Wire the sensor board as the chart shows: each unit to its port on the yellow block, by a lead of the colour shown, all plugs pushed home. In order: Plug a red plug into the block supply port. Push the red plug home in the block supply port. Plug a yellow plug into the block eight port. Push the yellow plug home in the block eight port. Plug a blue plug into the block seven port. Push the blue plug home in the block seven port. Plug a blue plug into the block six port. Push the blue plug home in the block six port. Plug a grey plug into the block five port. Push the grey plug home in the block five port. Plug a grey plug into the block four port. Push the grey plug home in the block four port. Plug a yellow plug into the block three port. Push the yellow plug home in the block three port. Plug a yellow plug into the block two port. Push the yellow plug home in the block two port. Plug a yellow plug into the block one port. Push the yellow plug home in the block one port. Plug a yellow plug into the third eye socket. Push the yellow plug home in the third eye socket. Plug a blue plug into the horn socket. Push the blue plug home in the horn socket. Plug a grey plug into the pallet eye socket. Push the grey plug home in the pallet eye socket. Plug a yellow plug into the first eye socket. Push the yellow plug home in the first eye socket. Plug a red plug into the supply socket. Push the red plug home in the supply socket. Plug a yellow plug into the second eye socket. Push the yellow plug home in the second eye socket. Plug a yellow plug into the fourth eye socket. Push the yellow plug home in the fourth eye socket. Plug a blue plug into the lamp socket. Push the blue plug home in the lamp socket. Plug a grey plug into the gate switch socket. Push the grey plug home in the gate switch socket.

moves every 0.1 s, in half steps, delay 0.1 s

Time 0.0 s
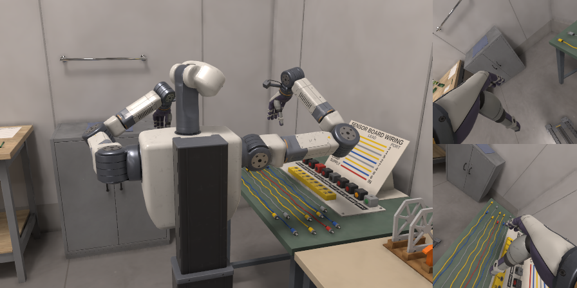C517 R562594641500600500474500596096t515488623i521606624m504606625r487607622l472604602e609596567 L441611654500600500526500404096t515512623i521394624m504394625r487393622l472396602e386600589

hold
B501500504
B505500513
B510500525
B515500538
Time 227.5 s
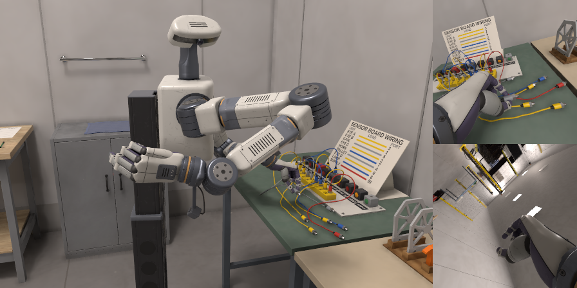C517 R444568442420475555445492417012t515528625i515566625m506544574r490540566l478539559e557548482 L576650590529592473412514454003t516465624i516440625m507455563r490458557l478458551e509634666

L555440544534516503500i501508498
L558448550535516505500
L562456554534518503500
L562464557534518503500
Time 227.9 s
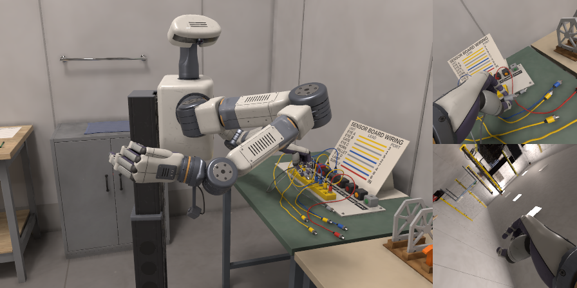C517 R444568442420475555445492417012t515528625i515566625m506544574r490540566l478539559e557548482 L588637600524597494407521470003t516465624i515440626m507455563r489458556l478458551e523624669

L562468557534516503500
L563470559534516503500t501490497i502510497r500499500
L565474560534518503500t500492498i501508498e524446530
L565480560534518503500t500491497i501510497
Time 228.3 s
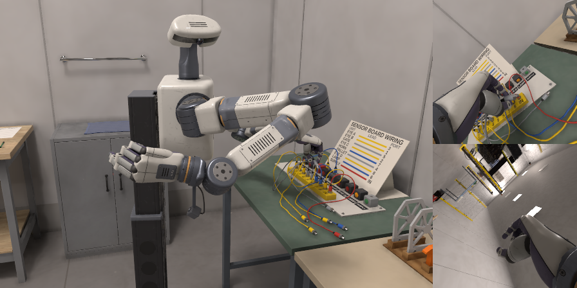C517 R444568442420475555445492417012t515528625i515566625m506544574r490540566l478539559e557548482 L601630613522596516404524488003t516465624i516440626m507455563r490458556l478458551e530613674

L565484560534516503500t501489496i502511496
L566490561533516502500t501487496i502513495
L567496563533518502500t501485495i503515495
L567502563534518503500t501483494i503516494
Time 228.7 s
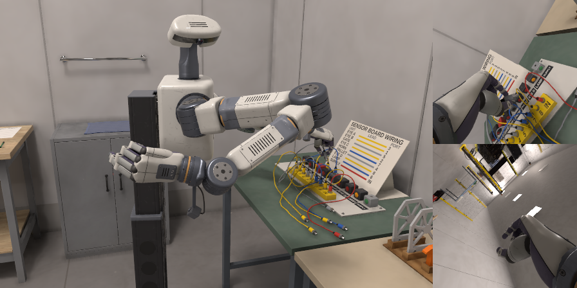C517 R444568442420475555445492417012t515528625i515566625m506544574r490540566l478539559e557548482 L615626627523590537403522507002t517465624i516440625m507455563r490457556l478458551e534604678

L567508560535518502500i503517494
L569516559535518502500e511474503
L566522559534518503500
L563528556533518502500
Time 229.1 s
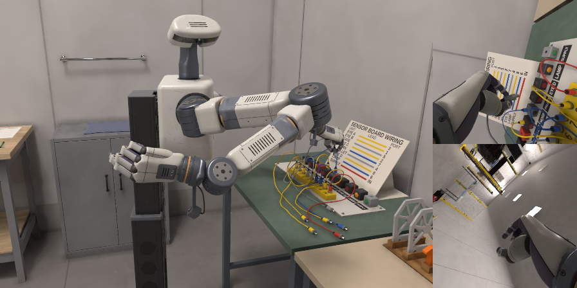C517 R444568442420475555445492417012t515528625i515566625m506544574r490540566l478539559e557548482 L630627641527579555404516524002t517465624i516440625m507455563r490457556l478458551e536598680

L559542551533518502500
L553552543533516502500
L538558530528514503500
L524558516523512500500
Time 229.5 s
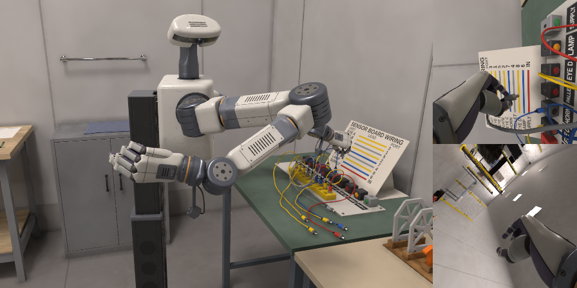C517 R444568442420475555445492417012t515528625i515566625m506544574r490540566l478539559e557548482 L644636653533562571408504539002t517465624i516440625m507455563r490457556l478458551e539597676

L511548506514510500500
L504532501
L500516500t501486495i501514494
Lt501491498i501509497r500500499l500500499
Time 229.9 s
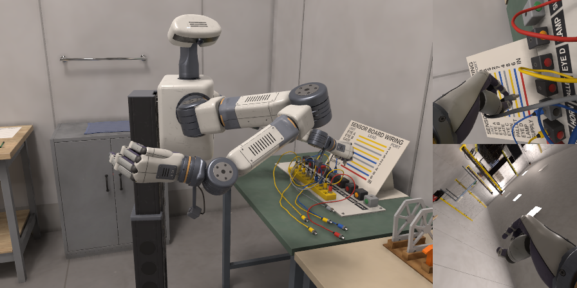C517 R444568442420475555445492417012t515528625i515566625m506544574r490540566l478539559e557548482 L647644655537556574410500545002t517465624i516440625m507455563r490457556l478458551e539600674

Lt499492498i501508498
Li501508498
Ll501500501
Lt500491497r500500501
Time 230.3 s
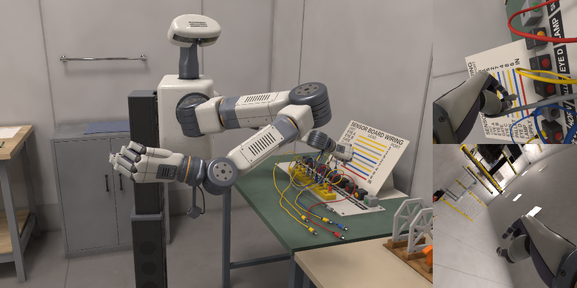C517 R444568442420475555445492417012t515528625i515566625m506544574r490540566l478539559e557548482 L647645655537556574410500545003t516465625i515440626m507455563r490457555l478458550e539600674

hold
hold
L500514500
L501528499499500501500
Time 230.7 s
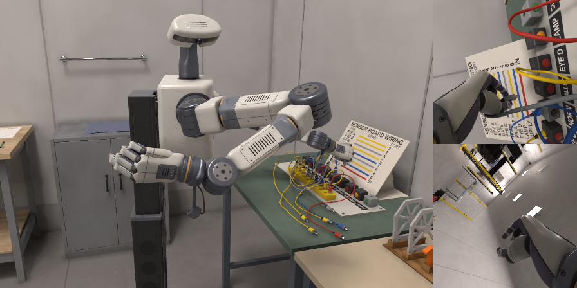C517 R444568442420475555445492417012t515528625i515566625m506544574r490540566l478539559e557548482 L647645655537556574410500545002t516465624i515440626m507455563r490457556l478458551e539600674

L501538499496500501500
L501540499496500501500e502508490
L500542497496500501500
L501536499496500501500
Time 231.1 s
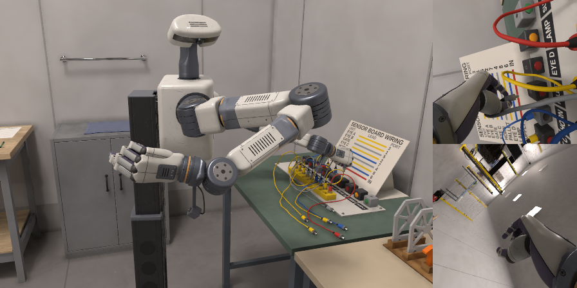C517 R444568442420475555445492417012t515528625i515566625m506544574r490540566l478539559e557548482 L647652655536558573410500545002t516465624i515440626m507455563r490457556l478458551e539602672

L500528500
L499520501499500501500
L499516499
L500512500
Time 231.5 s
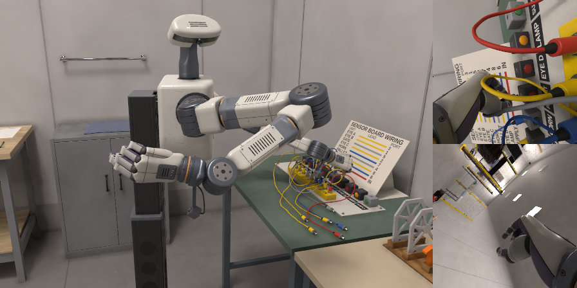C517 R444568442420475555445492417012t515528625i515566625m506544574r490540566l478539559e557548482 L647658655536560572410500544002t516465624i515440626m507455563r490457556l478458551e539604670

L500508500
L500506500
L500506500
hold
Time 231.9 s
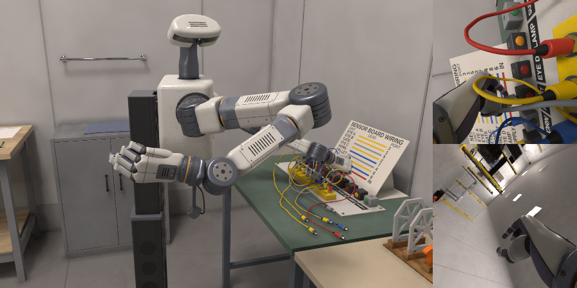C517 R444568442420475555445492417012t515528625i515566625m506544574r490540566l478539559e557548482 L647660655536560572410500545002t515465624i515440626m507455563r490457556l478458551e539605669

hold
Lt501489497i502511497
Lt501488496i502513496
Lt501486496i502515495r500500499l500500499
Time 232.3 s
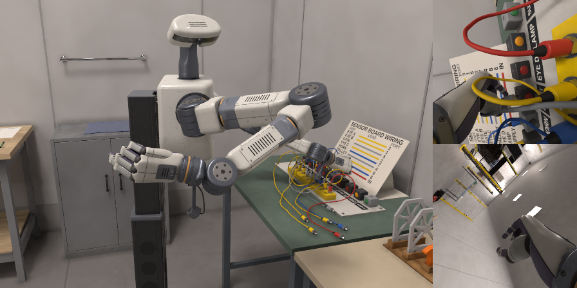C517 R444568442420475555445492417012t515528625i515566625m506544574r490540566l478539559e557548482 L647660654536560572410500545002t515465624i515440626m507455563r490457556l478458551e539605669

Lt502484495i503516494
Lt502483494i503518493
Lt502482494i503519493
L500504503
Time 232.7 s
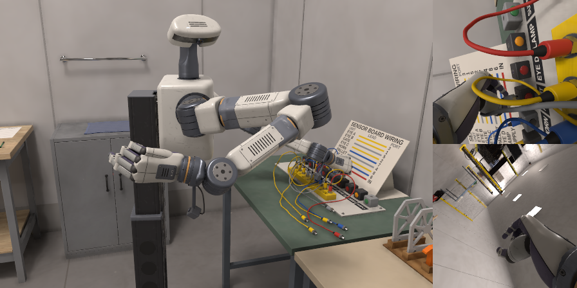C517 R444568442420475555445492417012t515528625i515566625m506544574r490540566l478539559e557548482 L647661654536560572410500545001t515464624i516440626m507455563r490457556l478458551e539605669

L500506503
L499510504
L500510503
hold
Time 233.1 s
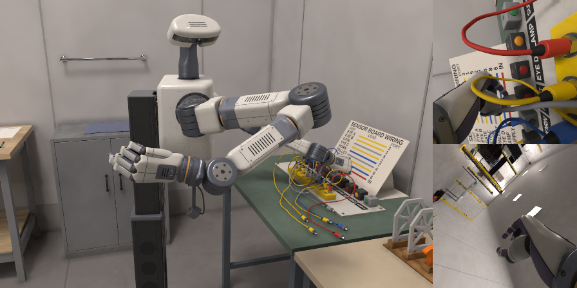C517 R444568442420475555445492417012t515528625i515566625m506544574r490540566l478539559e557548482 L647661655536560572410500545001t515464624i515440626m507455563r490457556l478458551e539605669

L500506503
hold
hold
Lt501491497i502510497
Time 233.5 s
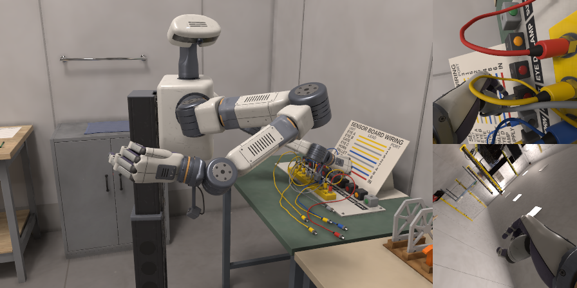C517 R444568442420475555445492417012t515528625i515566625m506544574r490540566l478539559e557548482 L647661655536560572410500545001t514464624i515440626m507455563r490457556l478458551e539606669

L501502504t499500500i500501500
L501494504t500502500i500498500
L503484506t500504500i499496500
L503476506t501507499i500495499m500500502r500501502l500501501
L503476503t501506500m500503504r500502506l501502505
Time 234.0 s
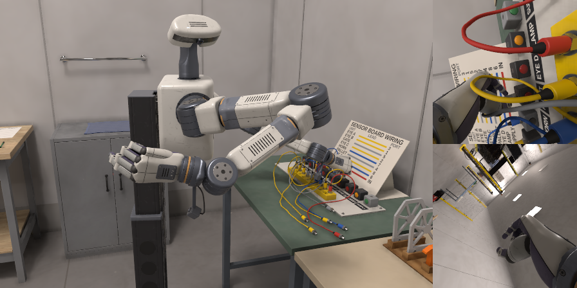C517 R444568442420475555445492417012t515528625i515566625m506544574r490540566l478539559e557548482 L647660655535560572410500544005t514466624i515437626m507455563r490457556l478458551e539605670

L500484500t500504500i500499500m500501507r500502506l500501504
L500494500t500501500i500501500m499500504r500502504l501502504
Li500502500m499500504r500500504l501501504
Lm500501503l501501504
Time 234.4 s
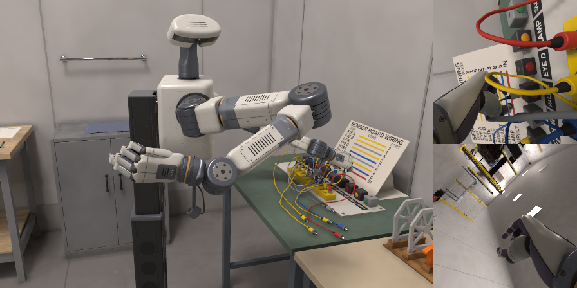C517 R444568442420475555445492417012t515528625i515566625m506544574r490540566l478539559e557548482 L647657656536560572410500544011t515472624i515434626m507457569r490460562l478460555e539604671

Lm500501503r500499503
Lm500500502r500500502
Lt500496500i500505500m500498503l500500501
hold
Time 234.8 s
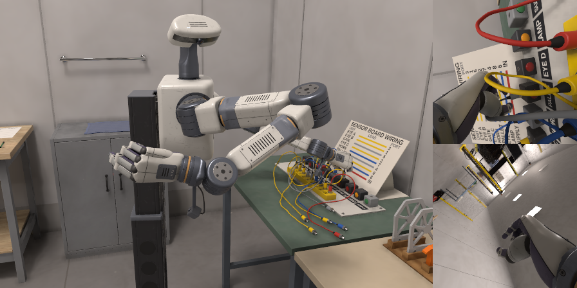C517 R444568442420475555445492417012t515528625i515566625m506544574r490540566l478539559e557548482 L647657656536560572410500544010t515471624i515435625m506458572r490460566l479461559e539604671

L501500501i500505500
Lt500497500i501505500
Lt500497500i501505500
Lt500497500i501506500
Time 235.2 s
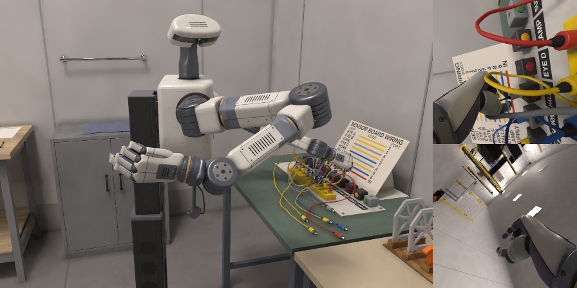C517 R444568442420475555445492417012t515528625i515566625m506544574r490540566l478539559e557548482 L647657656536560572410500545002t515466624i516442626m507456574r490460566l479461560e539604671

Lt500497500i501506500
Lt500497500i501506499
L500502500t499500500i500503499
Lt500493498i501509497m500500499r500500499l500500499
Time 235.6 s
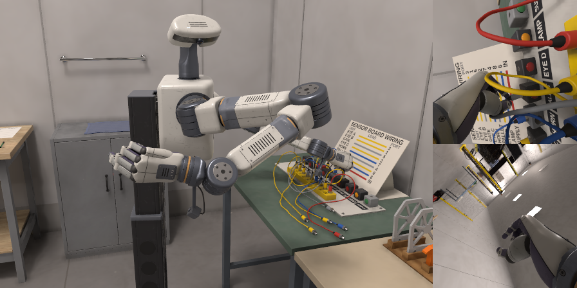C517 R444568442420475555445492417012t515528625i515566625m506544574r490540566l478539559e557548482 L647657656536560572410500545000t515465624i517446626m507456574r490460566l479461560e539604671

Lt501487496i502514495m500500497r500500497l501500497
L500504500t502483494i503518493
L499508499t502483494i503518492m500500497r500500497l501499497
L499512499t502482494i503519492m500500497r500500497l501499497
L497518500t502482493i501520491m500500497
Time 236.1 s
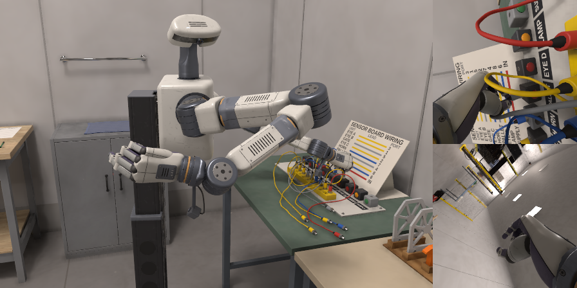C517 R444568442420475555445492417012t515528625i515566625m506544574r490540566l478539559e557548482 L648657656536560572410500545000t515464624i519447626m507456571r490460563l479461557e539604671

L499522501m500500497r500500497l500500498
L499524501m500500497l500500498
L499524501t503482494m500500497r500499497l500500498
L499526501
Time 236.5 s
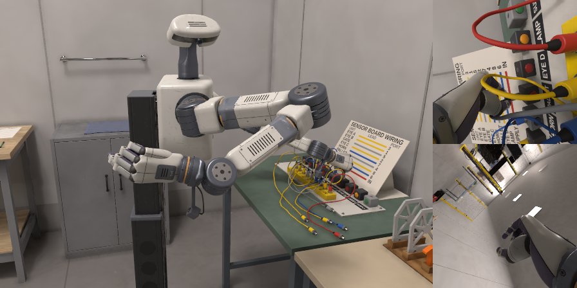C517 R444568442420475555445493417012t515528625i515566625m506544574r490540566l478539559e557548482 L648658655536560572410501545000t513463624i516447626m507456567r490460559l479460554e539605670

L499520501m500500497r500499498l500499499
hold
hold
L497514503m500499499r499499499l500499499
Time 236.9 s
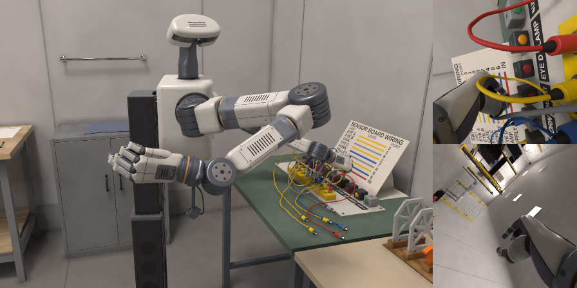C517 R444568442420475555445493417012t515528625i515566625m506544574r490540566l478539559e557548482 L648659655536559572410501545000t512463624i516447626m507456564r490459557l479460552e539605669

L496510501t504489496i503513495m500500502r499500501l500500501
L494508500t503500499i500499498m500501507r500501502l501502503
L494504497t502508500i498489499m500500506r500501506l500501505
L493498490t502510501i498489499m500500506r500501505l500501504
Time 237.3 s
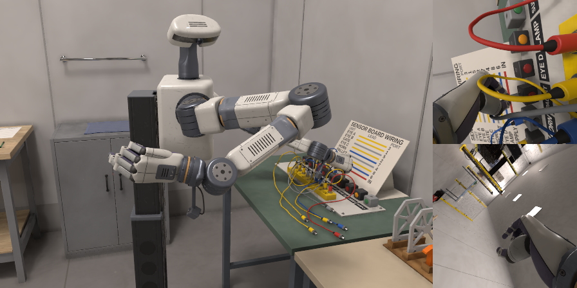C517 R444568442420475555445492417012t515528625i515566625m506544574r490540566l478539559e557548482 L647659655536560572410500544000t514463623i517444626m507457568r490459559l479460554e539605670

L490488482t501509501i499489500m500500502
L483474472497500500500t500504500i499495500m500500502r500500502l500500502e501490510
L476464459494498500500t500501500i500499500m499500502r500500502
L469452449484492501500i500502500r500500502l501500502
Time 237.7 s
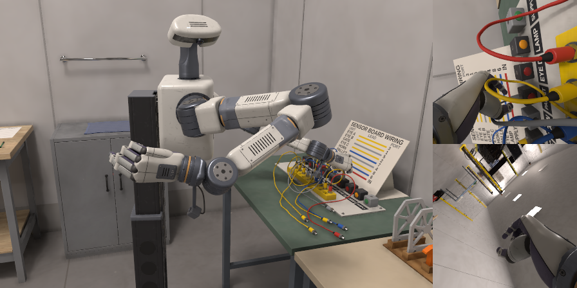C517 R444568442420475555445492417012t515528625i515566625m506544574r490540566l478539559e557548482 L645656652536561571410500545013t515472624i515433625m507456571r490460563l478461557e539604671

L464444443473486501500t500499500m500500502r500500502
L460440439467484501500
L458442437466484503500m500500501l500500501
L457444439465484501500
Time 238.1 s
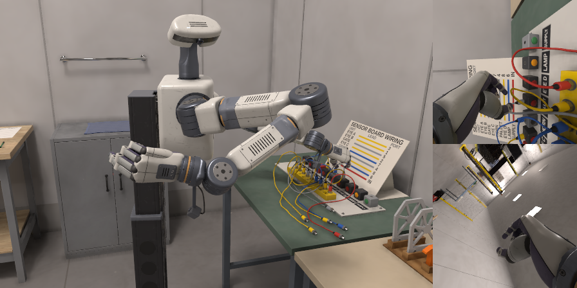C517 R444568442420475555445492417012t515528625i515566625m506544574r490540566l478539559e557548482 L637646640530572562407507537012t515472624i515434625m506456574r490460566l479461559e538603673

L455448437466484500500e503498500
L453458435467486501500
L450464432466486503500
L447478429466484503500
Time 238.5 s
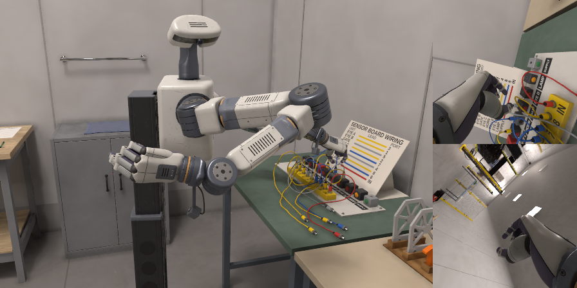C517 R444568442420475555445492417012t515528625i515566625m506544574r490540566l478539559e557548482 L626634623523587543404515522011t515472624i515435625m506456574r490460566l479461560e538604672

L445488427467484501500
L446500425466484503500
L446508425466484503500
L444516426466484503500e488538470
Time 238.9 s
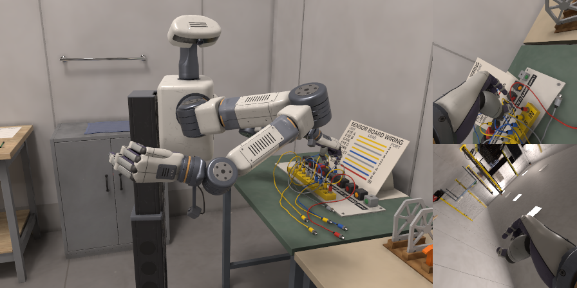C517 R444568442420475555445492417012t515528625i515566625m506544574r490540566l478539559e557548482 L615632609519595525402517509011t515472624i515435625m506456574r490460566l479461560e538609668

L445516430467486501500
L444520429467486501500
L447520429467484501500
L447528429467484501500
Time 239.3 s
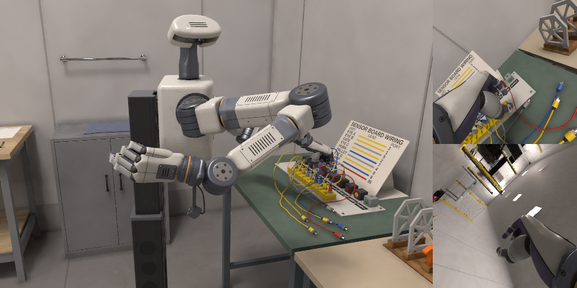C517 R444568442420475555445492417012t515528625i515566625m506544574r490540566l478539559e557548482 L603636593517599502402517493011t515472624i515435625m506456574r490460566l479461560e534618661

L447534432467486501500
L450546437466486500500e456548473
L454556442465486501500
L458566449466486503500
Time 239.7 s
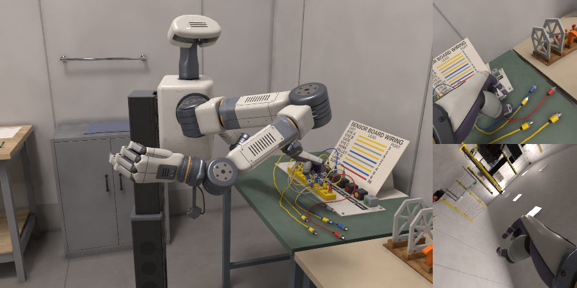C517 R444568442420475555445492417012t515528625i515566625m506544574r490540566l478539559e557548482 L592643577517596480403513478011t515472624i515435625m506456574r490460566l479461560e526629653

L462574453467484501500
L468578459469486500500
L472578466469486500500e438532494
L478566474475490500500
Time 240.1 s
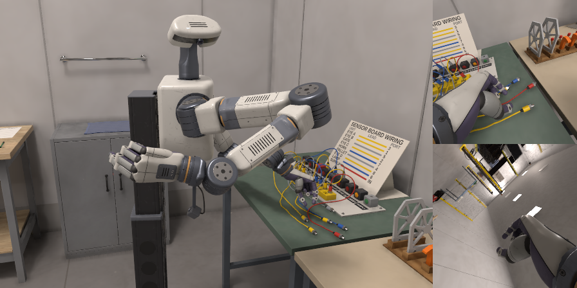C517 R444568442420475555445492417012t515528625i515566625m506544574r490540566l478539559e557548482 L584658566519589459406505466011t515472624i515435625m506456574r490460566l479461560e513639649

L482550481484494501500
L489528489493496501500
hold
hold
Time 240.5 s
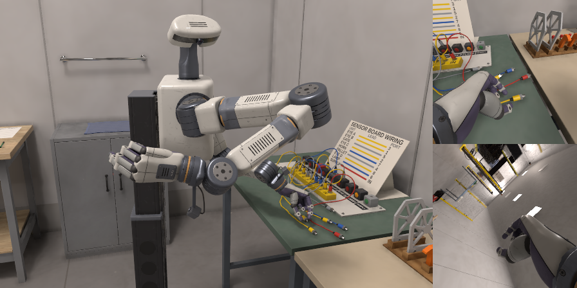C517 R444568442420475555445492417012t515528625i515566625m506544574r490540566l478539559e557548482 L580669561521583449408499460011t515472624i515435625m506456574r490460566l479461560e505642647

L501500501
hold
hold
hold
L509508492500502500500
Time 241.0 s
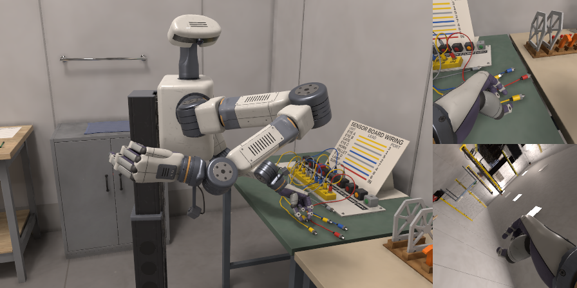C517 R444568442420475555445492417012t515528625i515566625m506544574r490540566l478539559e557548482 L580669561522583449408499460011t515472624i515435625m506456574r490460566l479461560e505642647

L517518483
L521524479500504500500
L521524479
L516524485499504499500
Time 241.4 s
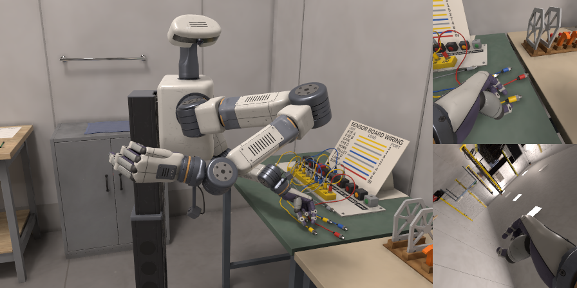C517 R444568442420475555445492417012t515528625i515566625m506544574r490540566l478539559e557548482 L584673558520583448407499462011t515472624i515435625m506456574r490460566l479461560e507642645

L509522492
L503518497
L501514499
L500510500
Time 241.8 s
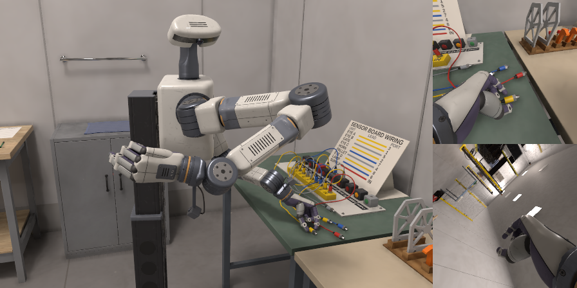C517 R444568442420475555445492417012t515528625i515566625m506544574r490540566l478539559e557548482 L585677556520583448407499463011t515472624i515435625m506456574r490460566l479461560e507642643

hold
L500504500t500498500i500502500
Lt500494499i501507499m500500498r500500498l500500498
Lt500490497i501510497m500500497r500500497l501500497
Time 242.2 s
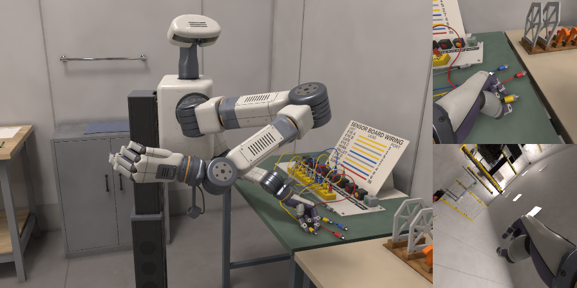C517 R444568442420475555445492417012t515528625i515566625m506544574r490540566l478539559e557548482 L585677556520583447407500463010t516471624i515435625m506456574r490460566l479461560e507642643

Lt501484495i502515495m500500497
Lt500485495i502513495m500500497r500500497l501499497
Lt499492498i501507498m500500497r500500497
Lt499494499i501505499m500500497l500500498
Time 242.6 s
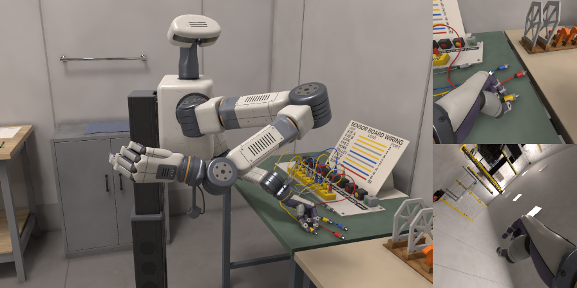C517 R444568442420475555445492417012t515528625i515566625m506544574r490540566l478539559e557548482 L585678556520583447407499463002t516466623i516441624m506456570r490460562l479460556e507643642

Lt499493498i501507498m500500497r500500497l500500498
Lt500491497i502510497m500500497l500500498
Lt500489496i502512496m500500497r500499497l500499498
Lt500487496i502513496m500500497l500499498
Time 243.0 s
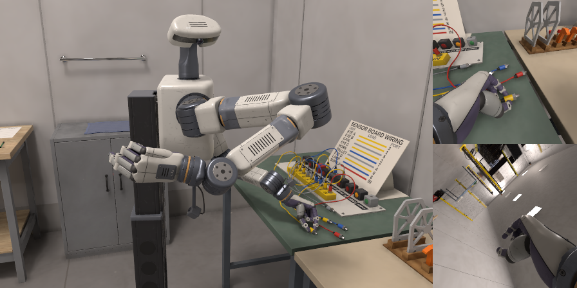C517 R444568442420475555445492417012t515528625i515566625m506544574r490540566l478539559e557548482 L585678556520583447407499463002t516466623i517441624m506456565r490459558l479460553e507643642

hold
Lt500486495i502514495m500499498r500499499l500499499
L501498501t500485496l500499499
L504486501e511496506
L508470503503500500500t500488496i501512496r499499499e518492507
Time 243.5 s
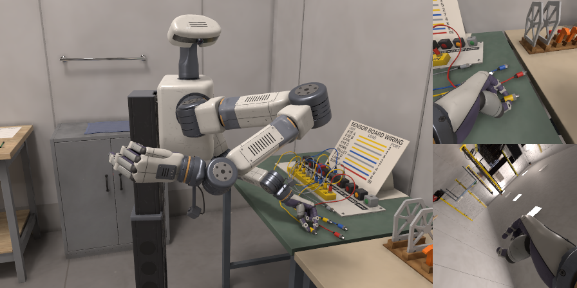C517 R444568442420475555445492417012t515528625i515566625m506544574r490540566l478539559e557548482 L585677556520583448407499463003t516465624i516441625m506455563r490458557l478458551e507643643

L511448506506502500500t500493498i500507498e525488506
L513432507510504499500t501495499i500505499r500499499e534484503
L518416510516508499500r500499500e545476500
L520406514521510499500i501506498e554468500
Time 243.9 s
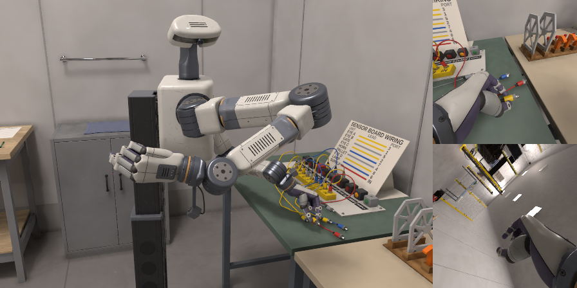C517 R444568442420475555445492417012t515528625i515566625m506544574r490540566l478539559e557548482 L588666558520585452406502465003t515466624i516440625m506455563r490457556l478458551e512640644

L520402528524510499500t501493497i501508497e556464509
L517408545524510499500t501491497i502509497e554462520
L515422567524510499500t501489496i502510496e543462539
L512438584524510499500t501487496i502512496e529462555
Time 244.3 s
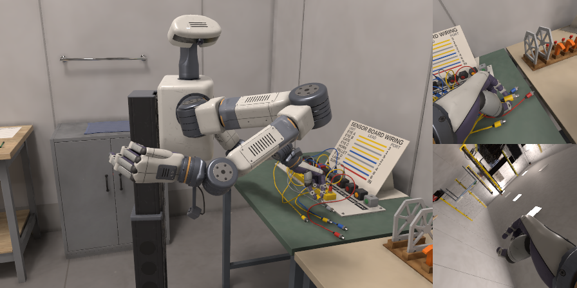C517 R444568442420475555445492417012t515528625i515566625m506544574r490540566l478539559e557548482 L592644568518593468404509474003t516466624i516441625m506455563r490457556l478458551e525631648

L508456596524510499500t502485495i502513495e515464569
L505470602524510499500t501487496i501511496e502466576
L502482605524510499500t501490497i501510497e492468581
L499484605524508499500t500495499i500505499r500500499e485466582
